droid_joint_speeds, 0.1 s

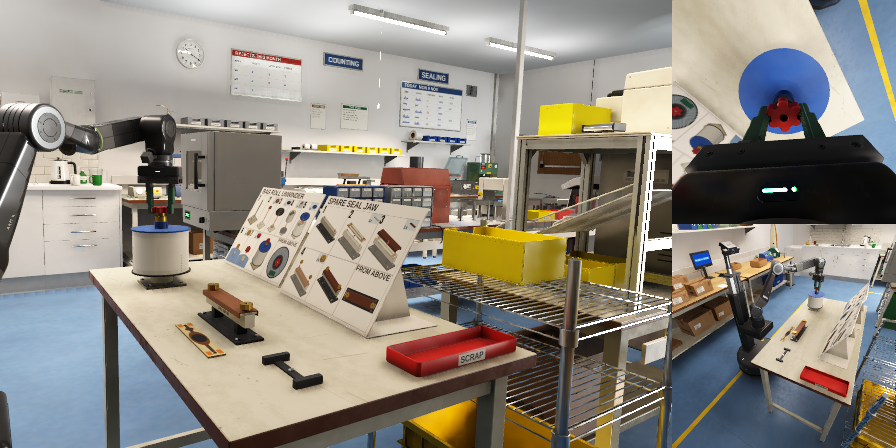R joints -41 39 39 0 101 163, 555 340 214, 1 0 -100, -85 53 -1, 44. Torso joints 265. Base. Camera 154 -1117 350, 56 82 -11, 83 -56 3

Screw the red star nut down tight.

[0.00, 0.00, 0.00, 0.00, 0.00, 0.00, 0.46, 0.000, 0.000, 0.000, 0.00]
